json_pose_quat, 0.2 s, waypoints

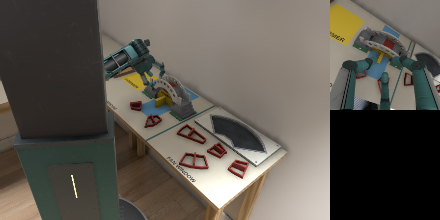R 333 -291 169, 31 -52 -80, -86 -51 0, 43, tips 0 -29 152, 26 15 153, -26 15 153. Base. Camera -684 -132 759, 79 -17 -60, -16 -98 6
{"arm": {"position": [0.333, -0.291, 0.169], "rotation": [0.157, 0.824, -0.469, 0.277], "gripper": 0.043, "thumb": [0.000, -0.029, 0.152], "index": [0.026, 0.015, 0.153], "middle": [-0.026, 0.015, 0.153]}, "base": [0.000, 0.000, 0.000]}

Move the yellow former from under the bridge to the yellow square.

{"arm": {"position": [0.333, -0.292, 0.139], "rotation": [0.159, 0.823, -0.472, 0.273], "index": [0.025, 0.015, 0.153], "middle": [-0.026, 0.016, 0.152]}}
